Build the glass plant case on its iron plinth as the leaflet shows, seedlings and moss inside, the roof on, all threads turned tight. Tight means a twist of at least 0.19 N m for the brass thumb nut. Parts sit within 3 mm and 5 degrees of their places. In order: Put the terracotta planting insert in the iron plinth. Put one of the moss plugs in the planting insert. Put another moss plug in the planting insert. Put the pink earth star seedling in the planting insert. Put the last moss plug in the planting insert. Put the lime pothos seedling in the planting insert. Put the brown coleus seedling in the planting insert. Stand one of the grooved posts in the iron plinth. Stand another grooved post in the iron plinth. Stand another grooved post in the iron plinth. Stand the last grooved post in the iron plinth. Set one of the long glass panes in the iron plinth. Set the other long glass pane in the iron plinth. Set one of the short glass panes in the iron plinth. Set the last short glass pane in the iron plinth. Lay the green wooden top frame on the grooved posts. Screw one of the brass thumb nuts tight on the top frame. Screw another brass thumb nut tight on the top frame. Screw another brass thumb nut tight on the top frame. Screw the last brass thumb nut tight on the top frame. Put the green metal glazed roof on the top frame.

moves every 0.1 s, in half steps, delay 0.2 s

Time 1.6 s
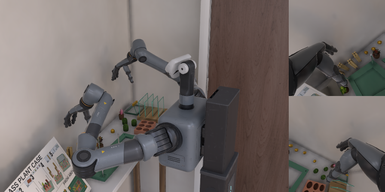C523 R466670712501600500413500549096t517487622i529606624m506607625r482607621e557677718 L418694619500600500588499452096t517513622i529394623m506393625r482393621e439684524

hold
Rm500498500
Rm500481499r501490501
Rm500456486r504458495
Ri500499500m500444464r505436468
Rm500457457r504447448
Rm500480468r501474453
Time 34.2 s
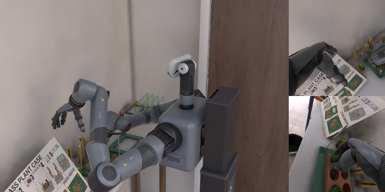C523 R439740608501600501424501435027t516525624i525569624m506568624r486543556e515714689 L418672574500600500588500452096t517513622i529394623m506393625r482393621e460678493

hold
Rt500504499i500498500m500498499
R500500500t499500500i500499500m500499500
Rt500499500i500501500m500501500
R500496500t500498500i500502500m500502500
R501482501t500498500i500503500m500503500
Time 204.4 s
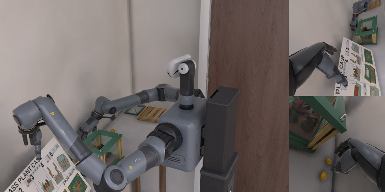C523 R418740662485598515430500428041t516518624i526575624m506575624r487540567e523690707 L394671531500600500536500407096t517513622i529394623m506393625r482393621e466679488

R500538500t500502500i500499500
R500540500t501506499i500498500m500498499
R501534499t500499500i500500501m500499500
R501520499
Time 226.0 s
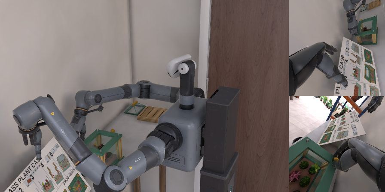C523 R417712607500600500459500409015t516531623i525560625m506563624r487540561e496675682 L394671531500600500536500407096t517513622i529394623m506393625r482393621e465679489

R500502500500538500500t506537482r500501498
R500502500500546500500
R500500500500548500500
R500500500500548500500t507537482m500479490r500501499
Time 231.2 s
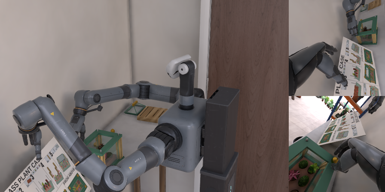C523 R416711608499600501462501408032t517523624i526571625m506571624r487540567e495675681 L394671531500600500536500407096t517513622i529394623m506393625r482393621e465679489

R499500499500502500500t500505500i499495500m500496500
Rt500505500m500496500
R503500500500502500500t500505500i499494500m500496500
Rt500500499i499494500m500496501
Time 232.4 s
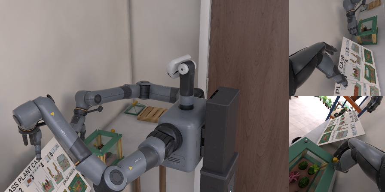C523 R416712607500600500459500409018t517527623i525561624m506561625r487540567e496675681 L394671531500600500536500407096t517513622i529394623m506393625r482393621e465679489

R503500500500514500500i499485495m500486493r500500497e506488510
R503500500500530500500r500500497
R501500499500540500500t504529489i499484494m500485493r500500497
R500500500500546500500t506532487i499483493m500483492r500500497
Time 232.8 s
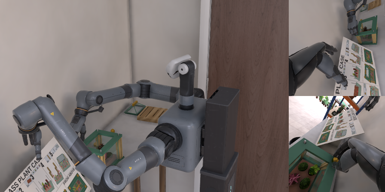C523 R416712607500600501448500415016t515528623i525559624m506561624r487540563e497673684 L394671531500600500536500407096t517513622i529394623m506393625r482393621e465679489

R500500500500548500500t509536484i499482492m500481490r500500497
R499500501500548500500t511538482m500479489
R499500501500538500500t513538483r500501497
R500500503500526500500t515538483
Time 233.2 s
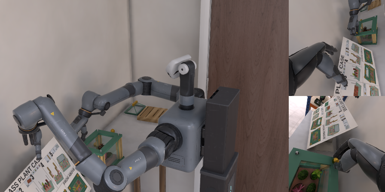C523 R416712607500600501420500440015t509529622i524557624m506562625r487540559e498670686 L394671530500600500536500407096t517513622i529394623m506393625r482393621e465679489

R501500501500492500500
Rt517538482r500501499
hold
Rt510537482m500477488r500502499
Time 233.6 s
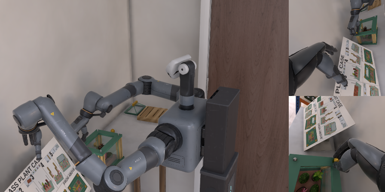C523 R417712606500600501421500439014t515529623i524557624m506562625r487541557e498670686 L394671530500600500536500407096t517513622i529394623m506393625r482393621e465679489

R499500501
Rt505523492i499490496m500486494r500501500
Rt499504499i500499499m500497499r500499501
Rt493490502i500505501m500501500
Rt493488503i500506502m500503500r500499500
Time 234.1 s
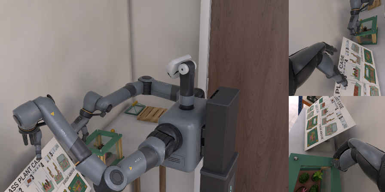C523 R417711606500600501421500439001t525540620i524553622m506561625r486543556e498670685 L394671530500600500536501407096t517513622i529394623m506393625r482393621e465679489

Rt493488502i500505501m500503500
Rt494491502i500504501m500503500
Rt496490501i501510501m500507500r500499503
Rt498489501i501515501m500509500r500499505
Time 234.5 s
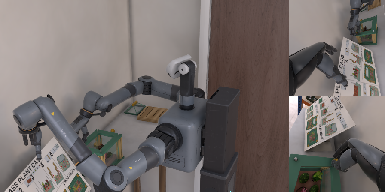C523 R417711606500600501421500439018t519528622i525559624m506565625r487542557e498670686 L394671531500600500536500407096t517513622i529394623m506393625r482393621e465679489

Rt500494500i501515500m500507499r500498506
Rt500499500i501507500m500503499r500499506
R500498497t501502500i500501500r500500505 L501498499
R500500497i500498500
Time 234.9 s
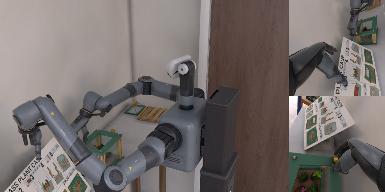C523 R416712607500600501421500439039t516519623i526574625m506573625r487540562e498670686 L394671531500600500536500407096t517513622i529394623m506393625r482393621e465679489

Rr500500502
hold
R501498501 L500500503
hold
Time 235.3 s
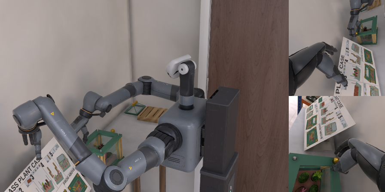C523 R416712606500600501421500439037t517521623i526573624m506573624r487540566e498670685 L394671530500600500536500407096t517513622i529394623m506393625r482393621e465679489

R501494501
R500482503
R502468511
R507460532501498501500
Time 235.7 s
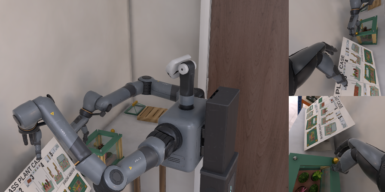C523 R416710607500600501421500439037t517521623i526573624m506573624r487540566e498670686 L394671531500600500536500407096t517513622i529394623m506393625r482393621e465679489

R511464554501496501500
R515480580503494503500
R517498597503494503500e549500555
R518510604504492502500
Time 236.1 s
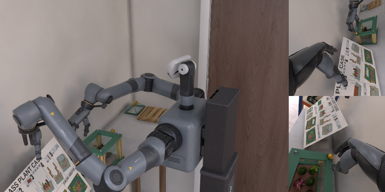C523 R418703618498600502422500437037t517521623i526573624m506573624r487540566e504668693 L394671530500600500536500407096t517513622i529394623m506393625r482393621e465679489

R518518607504492502500
R518524604503494503500
R517534597503494503500
R515548589504494502500
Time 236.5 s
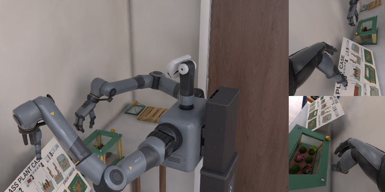C523 R423707641496600504426499433037t517521623i526573624m506573624r487540566e516671704 L394671531500600500536500407096t517513622i529394623m506393625r482393621e465679489

R512564577503494500500
R509578567501496501500e537528521
R505588563503496503500e529528514
R502588560
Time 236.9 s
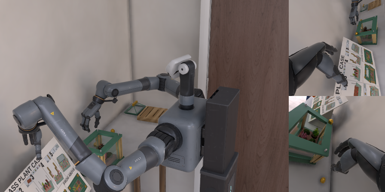C523 R426723661494600506429499430037t517521623i526573624m506573624r487540566e526677710 L394671531500600500536500407096t517513622i529394623m506393625r482393621e465679489

R500578554501498501500
R500562543501498501500
R498540528
R498518513
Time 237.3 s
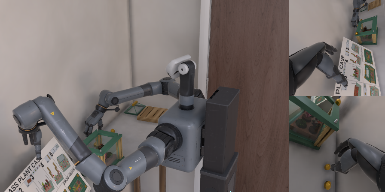C523 R426738671492599507430500428037t517521623i526573624m506573624r487540566e530684711 L394671531500600500536500407096t517513622i529394623m506393625r482393621e465679489

hold
hold
hold
hold
R500512500
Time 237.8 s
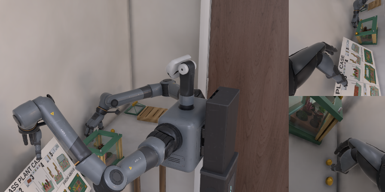C523 R426740672492599507430500428037t517521623i526573624m506573624r487540566e530685711 L394671531500600500536500407096t517513622i529394623m506393625r482393621e465679489

R500526500501498499500
R501538501
R501542501
R503534500
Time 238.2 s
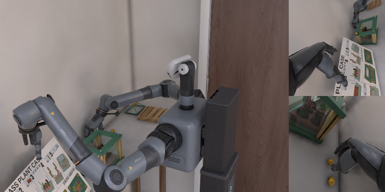C523 R426746673493599508431501428037t517521623i526573624m506573624r487540566e529687711 L394671531500600500536500407096t517513622i529394623m506393625r482393621e465679489

R501520499501500501500
R500508500
hold
R500500500
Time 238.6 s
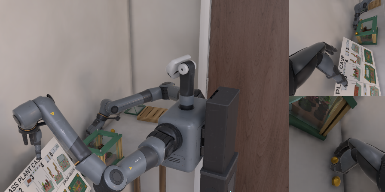C523 R426750673493599508431501428037t517521623i526573624m506573624r487540566e529689710 L394671531500600500536500407096t517513622i529394623m506393625r482393621e465679489

hold
Rt500502500i500498500m500498500
Rt500504500i500496500m500496500
Ri500496500
Rt500504500i500496500m500496500
Rt500503500i500496500m500496500
Rt500503500i500496500m500496500
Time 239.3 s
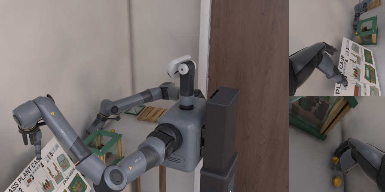C523 R426750673493599508431501428030t517524623i526570624m506570624r487540566e529689710 L394671531500600500536500407096t517513622i529394623m506393625r482393621e465679489

Rt500503500i500496500m500496500
Rt500503500i500496500m500496500
Rt500504500i500496500m500496500
Rt500499500i500501500m500496500
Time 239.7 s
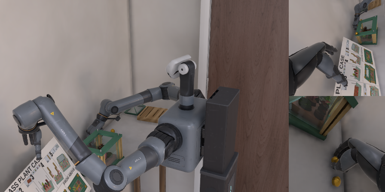C523 R426750673493599508431501428022t517527623i525565625m506565624r487540566e529689710 L394671531500600500536500407096t517513622i529394623m506393625r482393621e465679489

Rt500501500i500499500m500501500
Rt500505499i500497499m500499499r500500499
Rt500509498i500496499m500498499r500500497
Rt500505499i500498499m500498499
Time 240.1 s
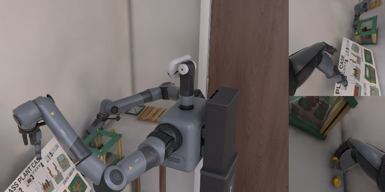C523 R426750673493599508431501428021t517527624i525564625m506564624r487540566e529689710 L394671531500600500536500407096t517513622i529394623m506393625r482393621e465679489

Rt501505499i500497499m500497499r500500497
Rt501506499i500496499r500500497
Rt501507498r500500497
Rm500497499r500500497
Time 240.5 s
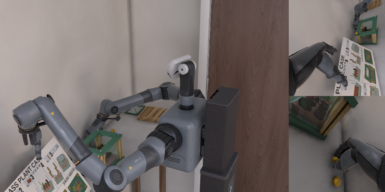C523 R426750673493599508431501428019t517528623i525564624m506563624r487540563e529689710 L394671531500600500536500407096t517513622i529394623m506393625r482393621e465679489

Rr500500497
R500496500r500501498
R501482499
R503464495e501478504
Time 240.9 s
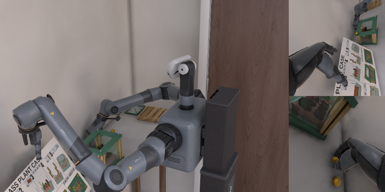C523 R426750673493599508431501428018t517529623i525564624m506563624r487540559e529689710 L394671531500600500536500407096t517513622i529394623m506393625r482393621e465679489

R508440488t500506499r500501499e507466507
R511418482500502500500t500507499
R513406475i500495499m500496499r500501498
R513402470501504499500t501509498
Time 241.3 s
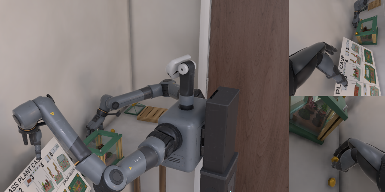C523 R427737670492599508431500428019t517529623i525564624m506563624r487542558e530683712 L394671531500600500536500407096t517513622i529394623m506393625r482393621e465679489

R512400465t501510498i500494499r500501499
R512402462499504499500m500495498e495454497
R514414450499504499500
R516428440500506500500
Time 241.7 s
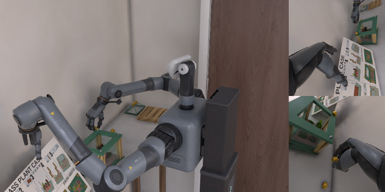C523 R430713661493599508428501430018t517529624i525563625m506563624r486543557e530674712 L394671531500600500536500407096t517513622i529394623m506393625r482393621e465679489

R518452436500506500500
R519478440500506500500
R512500457500504500500
R506510476
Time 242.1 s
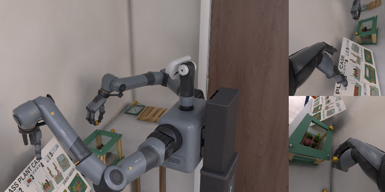C523 R434705648493599509425501434018t517529624i525563625m506563624r486543557e528669711 L394671531500600500536500407096t517513622i529394623m506393625r482393621e465679489

R502508490
hold
hold
hold
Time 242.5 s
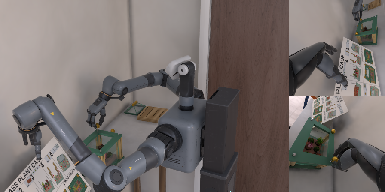C523 R434706646493599509425501434018t517529624i525563625m506563624r486543557e527669710 L394671531500600500536500407096t517513622i529394623m506393625r482393621e465679489

R500502500499502499500
R500506500
R501508501
R501510501
R500512500
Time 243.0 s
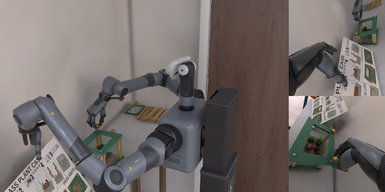C523 R434707646494599508424501435018t517529624i525563625m506563624r486543557e527670710 L394671531500600500536500407096t517513622i529394623m506393625r482393621e465679489

R500512500499500499500
R500510500
R500508500
R500506500
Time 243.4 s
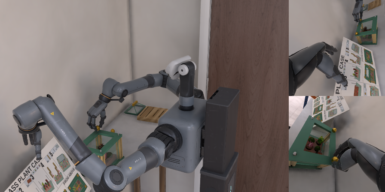C523 R434710646495600508424501435018t517529624i525563625m506563624r486543557e527671710 L394671531500600500536500407096t517513622i529394623m506393625r482393621e465679489

hold
hold
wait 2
R500500500501542501500t501512497i499494498
R500502500501582501500t501513496i499493498e490502495
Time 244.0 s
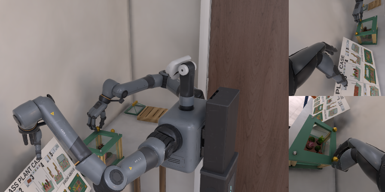C523 R434711646495600508424501435018t517529624i525563625m506562624r486543557e527671710 L394671531500600500536500407096t517513622i529394623m506393625r482393621e465679489

R500502500501602501500m500495498
R497502500499610501500
R497500500501614501500m500494498
R497500500503616500500e421486442 L500500500
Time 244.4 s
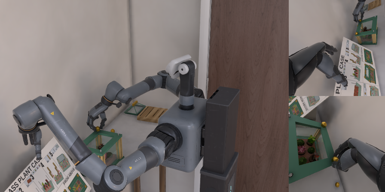C523 R434711646500599510401501489017t517530623i525563625m506563624r486543557e521671707 L394671531500600500536500407096t517513622i529394623m506393625r482393621e465679489

R497502500501616499500e422466430
R497502500501614499500e434426422
R499502501501614499500e444398410
R499502501501616499500e457392397
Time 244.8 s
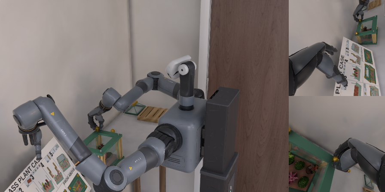C523 R434711646507600506428501569017t516529623i525563625m506562624r486543557e506663694 L394671531500600500536500407096t517513622i529394623m506393625r482393621e465679489

R500500500501586499500e474422416
R500498500501538499500t503513497
hold
R503500500500500500500
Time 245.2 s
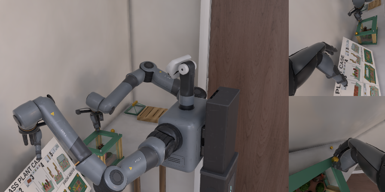C523 R433711646510600502490499599017t516529623i525563625m506563624r486543557e500647678 L394671530500600500536500407096t517513622i529394623m506393625r482393621e465679489

hold
hold
R500500500499500499500t501506499i500497499m500498499
R501500499499502499500t500499500i500500499m500499500e502488493
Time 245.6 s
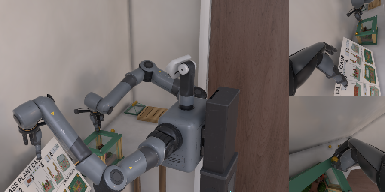C523 R434711646509600502490499600017t517529623i525563625m506562624r486543557e500647678 L394671531500600500536500407096t517513622i529394623m506393625r482393621e465679489

R501500499499492501500t500499500i500501500m500501500e509474495
R500500503500478503500t500498500i500501500m500502500e516476509
R499500508500468503500t500498500i500502500m500502500
R498500513498466504500t500497500i500503500m500503500
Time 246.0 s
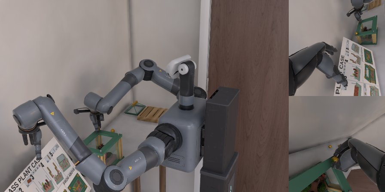C523 R434711646509600501486500599020t517528624i525565625m506564625r486543557e502644678 L394671531500600500536500407096t517513622i529394623m506393625r482393621e465679489

R495500515498466504500t500492500i501508500m500508500r500499504
R492500515498466504500t499493499m500508500r500498506
R488502511498466504500r500497507
R483502502498466504500r500499506
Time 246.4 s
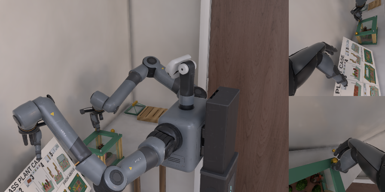C523 R432710648506600503461500592034t518519624i526570625m506569625r487542558e506643685 L394671530500600500536500407096t517513622i529394623m506393625r482393621e465679489

R477502499497466503500t499503499
R476500503497466503500r500500503
R477500510498466504500t500506500
R482500516497466505500t500509500
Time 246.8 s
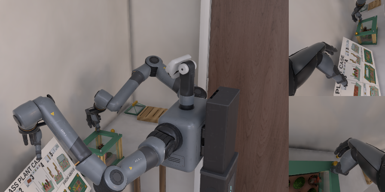C523 R428711648503600502436500577044t516513623i526573625m506573625r487540566e509645689 L394671530500600500536501407096t517513622i529394623m506393625r482393621e465679489

R490500519497466503500t499511500
R496500522499466501500t497512500
R503502521500466500500t494510499
R512502519500466500500
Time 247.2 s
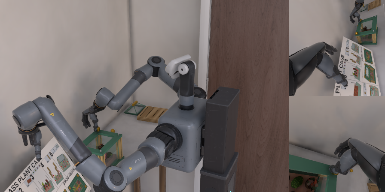C523 R425710649500600501420500560039t523517624i526573625m506573625r487540567e514647695 L394671530500600501537501407096t517513622i529394623m506393625r482393621e465679489

R519502512499466499500t491500500
R520502501499464499500t493495500
R518502490500464500500t495492501
R514500482500466500500t498491501
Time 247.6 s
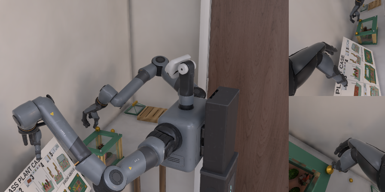C523 R427711652501600501408500538028t515529622i526573625m506573625r487540567e521648701 L394671531500600500536500407096t517513622i529394623m506393625r482393621e465679489

R511500477500466500500t501491501e514498506 L500500497
R507500472500466500500t503492501
R503500468500466500500t505494501 L502500496
R496498466497466500500t507498501
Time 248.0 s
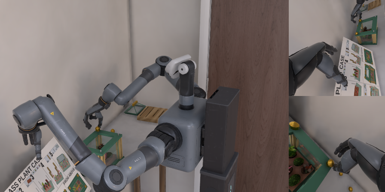C523 R430711649500600502401500513037t510520623i526573625m506573625r487540567e524649703 L394671531500600500536500407096t517513622i529394623m506393625r482393621e465679489

R489498470497466500500t508502501
R484500479500466500500t506505500
R482500486500466500500t504507500 L499500501
R482500495500468500500t501508499e492502497 L498500504
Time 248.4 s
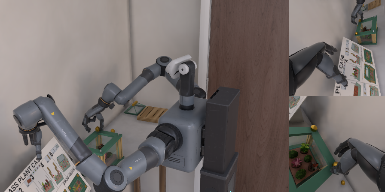C523 R429711642500600501401500486044t517513624i526573625m506573625r487540567e522650703 L394671530500600500536500407096t517513622i529394623m506393625r482393621e465679489

R483500502500468500500t499507499e495500497
R485498508499466501500t497507499
R488498513499466501500
R492500521500466500500t494503500
